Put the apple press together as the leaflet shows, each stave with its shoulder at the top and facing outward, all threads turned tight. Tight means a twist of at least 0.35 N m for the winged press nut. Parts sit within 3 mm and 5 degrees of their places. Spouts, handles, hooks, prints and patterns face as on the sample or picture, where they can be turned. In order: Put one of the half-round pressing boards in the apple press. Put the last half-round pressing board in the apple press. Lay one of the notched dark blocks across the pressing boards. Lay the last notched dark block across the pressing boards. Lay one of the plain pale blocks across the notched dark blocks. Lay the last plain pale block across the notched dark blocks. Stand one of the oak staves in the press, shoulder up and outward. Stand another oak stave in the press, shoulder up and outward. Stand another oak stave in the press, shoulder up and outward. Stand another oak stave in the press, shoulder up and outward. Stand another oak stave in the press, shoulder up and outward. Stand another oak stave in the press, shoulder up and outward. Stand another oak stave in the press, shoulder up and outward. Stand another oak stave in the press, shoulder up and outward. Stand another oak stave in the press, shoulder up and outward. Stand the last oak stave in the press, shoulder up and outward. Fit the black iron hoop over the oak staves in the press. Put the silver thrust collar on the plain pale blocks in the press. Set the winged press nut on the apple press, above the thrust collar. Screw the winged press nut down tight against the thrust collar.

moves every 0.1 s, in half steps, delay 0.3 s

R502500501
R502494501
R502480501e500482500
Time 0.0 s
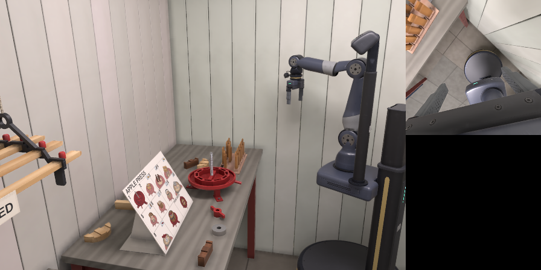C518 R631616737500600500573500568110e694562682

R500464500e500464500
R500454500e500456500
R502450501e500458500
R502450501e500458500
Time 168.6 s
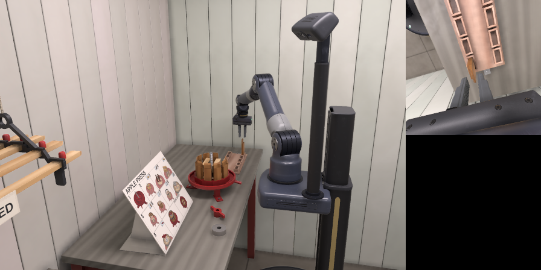C518 R557674759499600500403499526020e574577684

R499528497
R499520497
hold
R501502498
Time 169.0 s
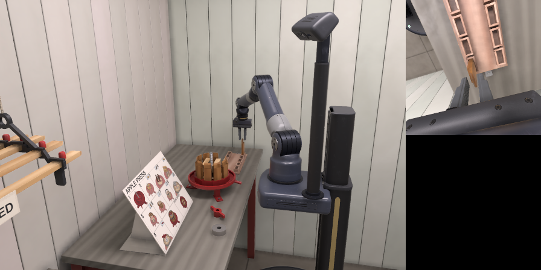C518 R557679758500600500404500527020e574579685

R501500498500500500480
hold
hold
hold
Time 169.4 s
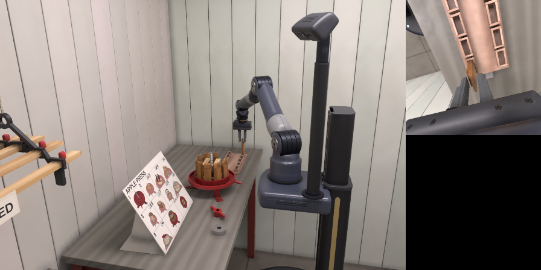C518 R557682758500600500404500526020e574581686

hold
hold
R499490497
R499480496
R495470483500496500500
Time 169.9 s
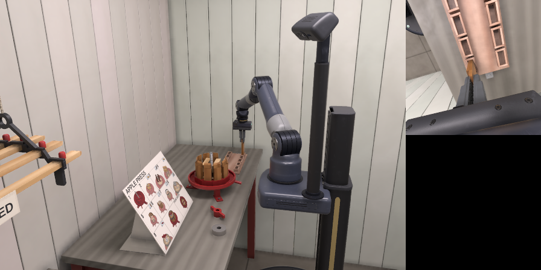C518 R557682758500600500404500527005e574581686

R489464466500492500500
R478464439500484500500
R468468414498476499500
R461472396500472500500
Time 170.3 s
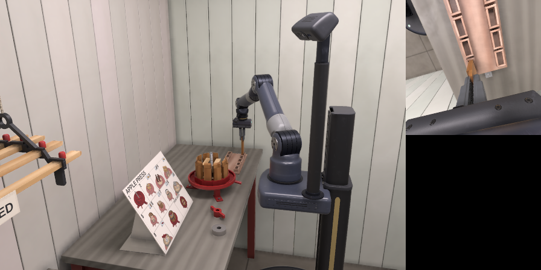C518 R556677757500600500403500525005e574578684

R459476389500470500500
R457478384497468501500
R458478387497468501500
R458478387500470500500
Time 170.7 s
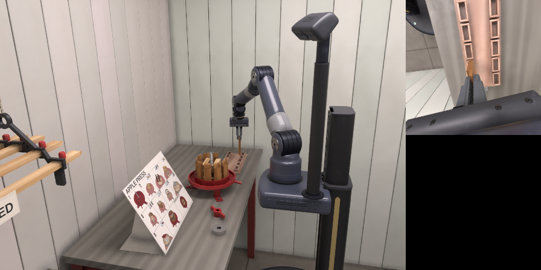C518 R549671737500600500400500507005e572566672

R457478384500468500500
R456478386498468499500
R457478384497468501500
R458478387497470501500
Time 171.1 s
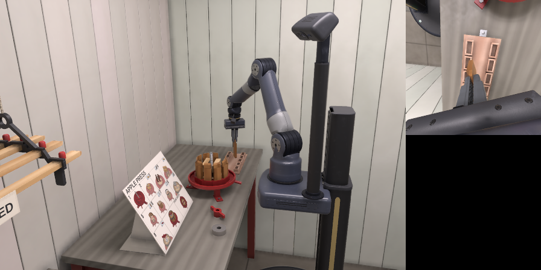C518 R540666713500600500401500483005e570555655

R456478386500468500500
R456478386500468500500
R458478389497470501500
R462486401497474501500
